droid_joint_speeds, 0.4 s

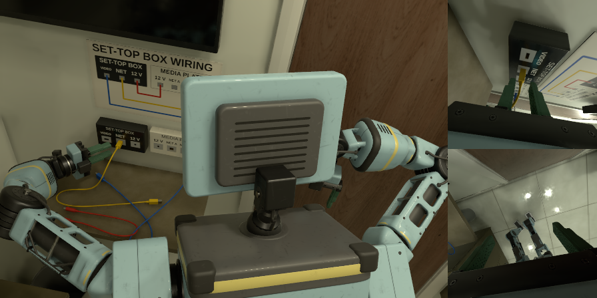R joints 153 54 -88 135 -55 96 -72, 312 -206 243, 1 0 -100, -42 -91 0, 110. L joints -47 127 38 67 44 62 -37, 656 342 143, 50 -87 -3, 0 -4 100, 26. Torso joints 375. Base. Camera -306 238 1010, 72 -22 -66, -19 -98 11

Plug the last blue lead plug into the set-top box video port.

[-0.01, 0.00, -0.01, 0.00, -0.01, 0.00, -0.01, 0.00, 1.05, -0.57, -0.35, 1.09, -1.23, -1.15, 0.18, 0.79, 0.003, 0.000, 0.000, 0.002]
